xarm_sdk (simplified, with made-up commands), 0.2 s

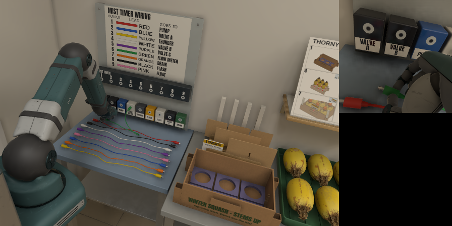R 645 308 12, 5 46 -89, 99 -13 -2, 1, tips 18 34 106, 18 57 107, 7 44 64. Camera -190 -500 779, 76 39 -52, 50 -86 9
arm.set_servo_cartesian([645.1, 308.2, 12.3, -179.0, -27.6, 82.3])
arm.set_gripper_position(11)
arm.move_thumb(18.4, 34.3, 106.1)
arm.move_index(18.5, 57.1, 107.4)
arm.move_middle(6.5, 44.0, 64.4)

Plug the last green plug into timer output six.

arm.set_servo_cartesian([614.5, 303.0, 43.3, -176.8, -28.6, 80.2])
arm.set_gripper_position(0)
arm.move_thumb(18.7, 42.5, 101.6)
arm.move_index(20.0, 48.7, 103.6)
arm.move_middle(6.5, 45.0, 62.6)
